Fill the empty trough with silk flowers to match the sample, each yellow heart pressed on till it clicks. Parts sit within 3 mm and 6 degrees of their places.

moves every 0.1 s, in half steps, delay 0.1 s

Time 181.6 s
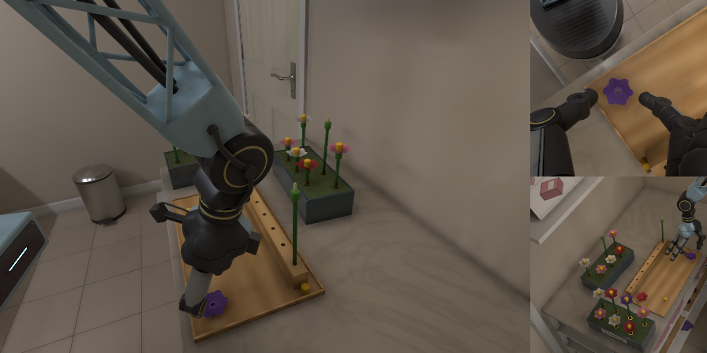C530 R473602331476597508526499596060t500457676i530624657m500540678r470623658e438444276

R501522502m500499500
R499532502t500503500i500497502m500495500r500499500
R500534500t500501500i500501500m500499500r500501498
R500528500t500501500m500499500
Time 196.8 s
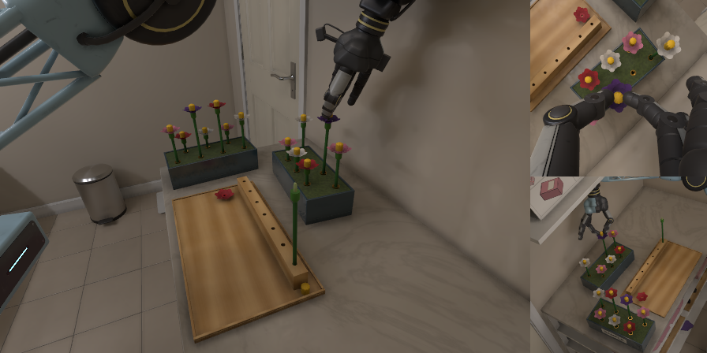C530 R540554419468593520547497588012t500481676i530602673m500516678r470603673e475488330

R500506500t500501500m500499500
hold
Ri500501500
hold
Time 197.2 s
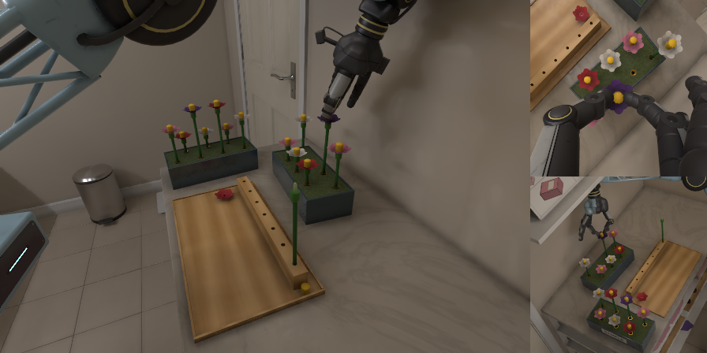C530 R540555419468593520548497588013t500481676i530601673m500517678r470601673e475488330

hold
hold
Rt500502499m500498499
hold
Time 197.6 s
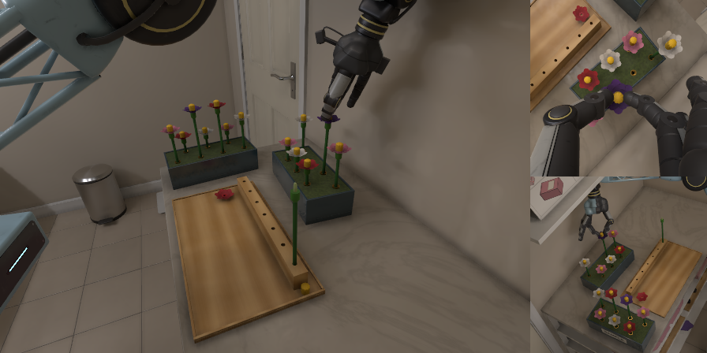C530 R540555419468593520548497588013t500481676i530602673m500517678r470601673e475488330

Rt500500499m500501499
Rt500496499m500504499
Rt500495499m500504499
Rt500496500
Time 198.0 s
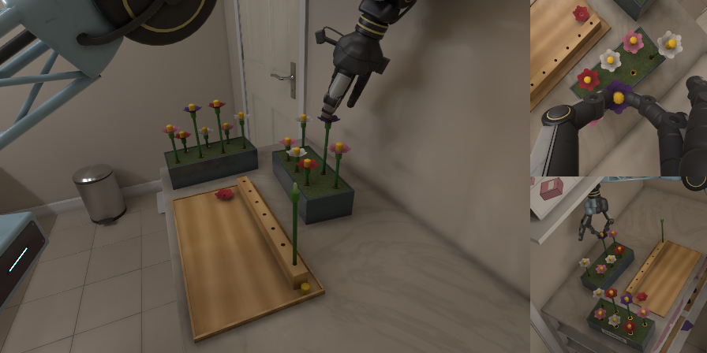C530 R540555419468593520548497588018t500478675i530602673m500520677r470601673e475488330

R500494500i500511493m500502501r500510494
R500480500t500499501i500515490r500514492
R505470497t500501501i500521485m500500501r500522485
R515476492t500503501m500496501
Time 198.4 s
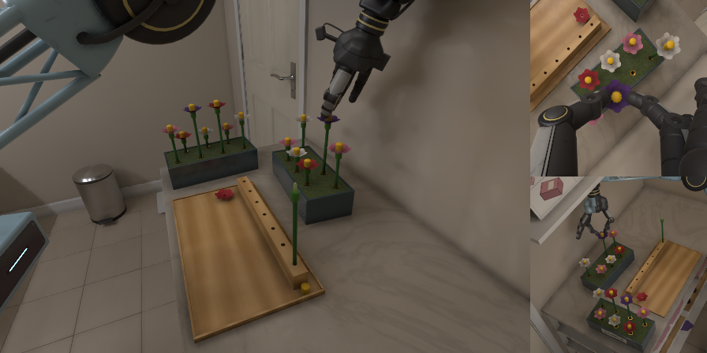C530 R541551419468593520548497588022t500476676i530617663m500522678r470616664e474488331

R520488489t500504500
R514496494t500505500m500495500
R503498497t500505500m500494500
Rt500505500m500494500
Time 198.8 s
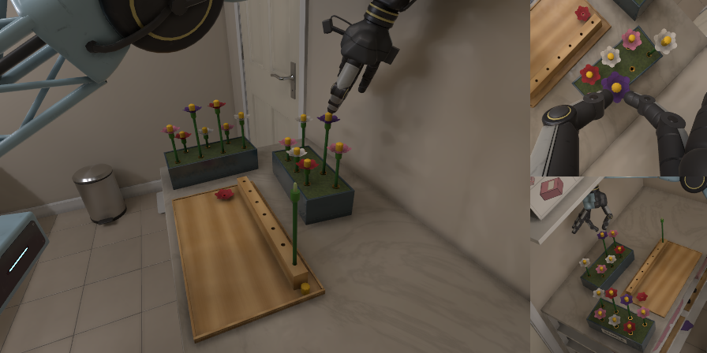C530 R544550417468593520548497588011t500481676i530623658m500516678r470624657e475490332

Rt500505500m500494500
Rt500505500m500494499
Rt500505500m500494499
R498500501t500505500m500496500
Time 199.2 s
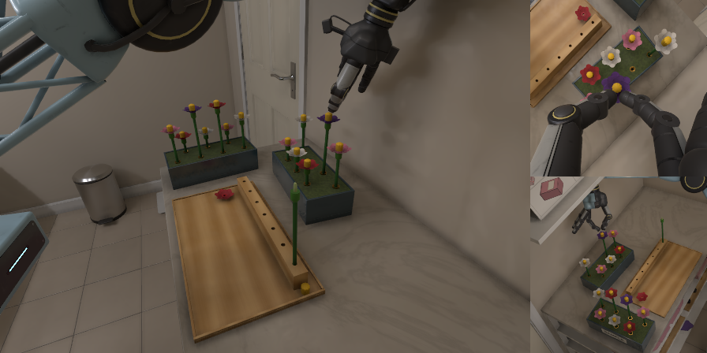C530 R544550417468593520548497588000t500487676i530623658m500509678r470625657e475489332

R490504506t500502499i500501499m500497499
R483506510t500505498i500498502m500492497r500494505
R486508506t500503499i500495504m500494498r500493506
R493510504r500492506
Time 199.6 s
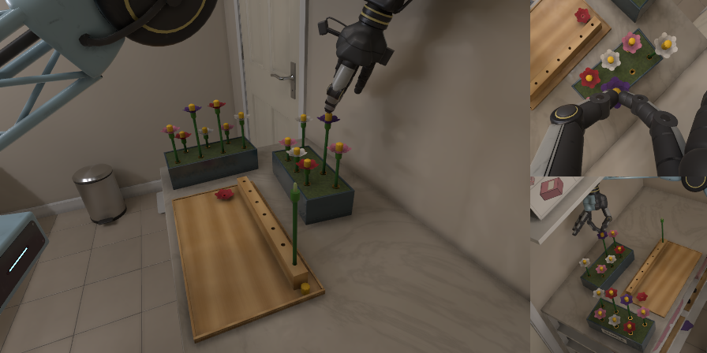C530 R541551419468593520547497588000t500488676i530620661m500508678r470620660e474488331

R498512501i500497502m500495498r500492506e504502493
R498516501r500493505e505504491
R495524503t500504499i500502498
R492532506t500505498i500505496m500492497r500499501
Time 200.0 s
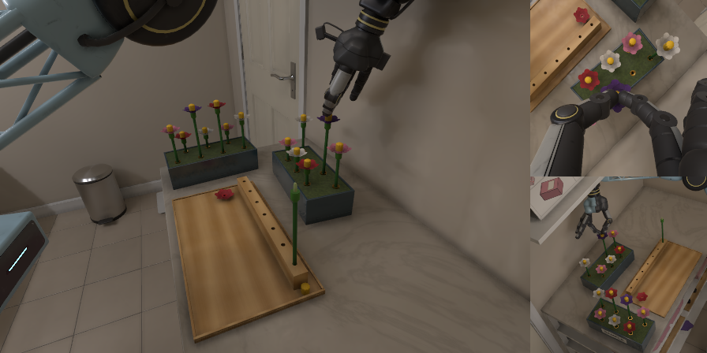C530 R540553419468593520548497588000t500489676i530612667m500508678r470612667e475488330

R494544507t500505498r500502499
R497550503i500507495m500491497r500503498
R499556504
R499558504
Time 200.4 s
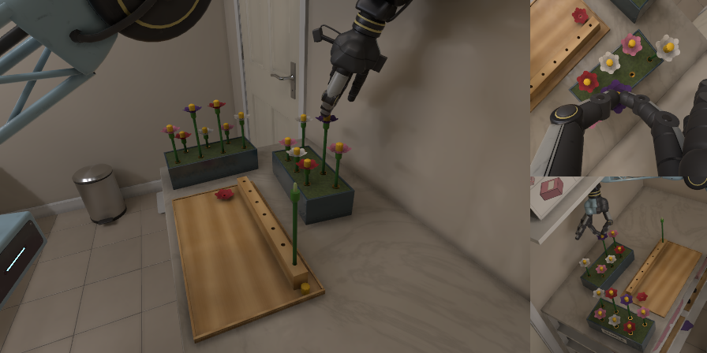C530 R539554420469593521548496588000t500490674i530617664m500510677r470614665e475487329

hold
hold
R501540502
R501524502
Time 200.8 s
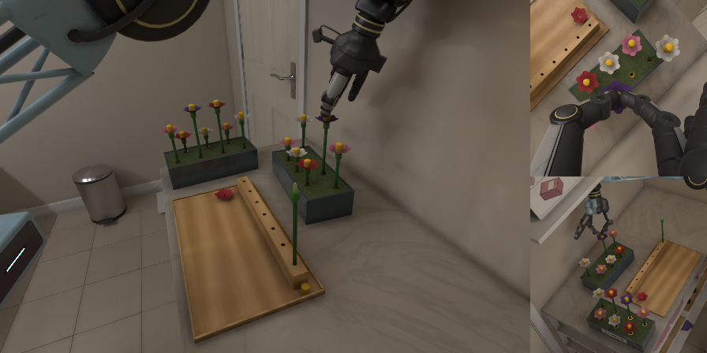C530 R539554420469593521548496588000t500490674i530619662m500510677r470615665e475487329

R501514502
R500506500
R500502500r500501499
R499500502
